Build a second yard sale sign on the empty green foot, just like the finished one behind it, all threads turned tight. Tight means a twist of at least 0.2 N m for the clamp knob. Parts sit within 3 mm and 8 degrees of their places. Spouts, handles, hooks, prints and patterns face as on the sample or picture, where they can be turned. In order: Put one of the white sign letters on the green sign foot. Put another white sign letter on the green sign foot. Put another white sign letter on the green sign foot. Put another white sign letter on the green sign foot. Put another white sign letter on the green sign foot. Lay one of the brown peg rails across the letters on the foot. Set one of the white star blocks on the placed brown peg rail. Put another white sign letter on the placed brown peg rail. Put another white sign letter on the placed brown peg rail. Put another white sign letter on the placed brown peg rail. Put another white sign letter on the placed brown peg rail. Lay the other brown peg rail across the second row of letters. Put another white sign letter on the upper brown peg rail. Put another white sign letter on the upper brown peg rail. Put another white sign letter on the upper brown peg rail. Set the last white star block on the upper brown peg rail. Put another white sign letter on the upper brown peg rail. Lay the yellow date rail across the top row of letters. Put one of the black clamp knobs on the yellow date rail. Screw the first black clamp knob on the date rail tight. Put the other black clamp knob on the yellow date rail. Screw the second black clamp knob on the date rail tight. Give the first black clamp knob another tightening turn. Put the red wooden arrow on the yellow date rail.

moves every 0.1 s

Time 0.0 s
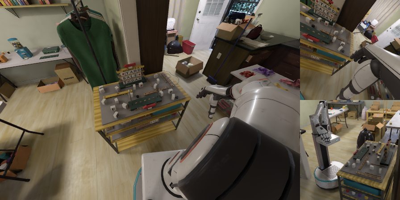C547 R587621354500600500491500600136t521485675i530648677m506649678r482650673l460647646e523529255 E495548

hold
hold
Ri501500500m501500500r500485502l500497502
Ri503500500m502500500r501441491l502469509
Rm503500500r502416458l509424494
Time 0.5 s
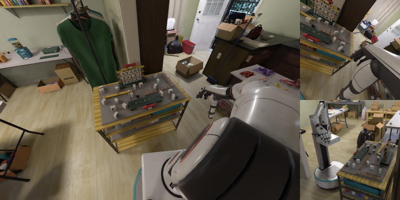C547 R587621354500600500491500600136t521485675i532648677m507649678r483610671l461628653e523529255 E495548

Ri503501500r503427424l511413455
Rr501465432l506443432
Rr501493463l502483450
Rl501500480
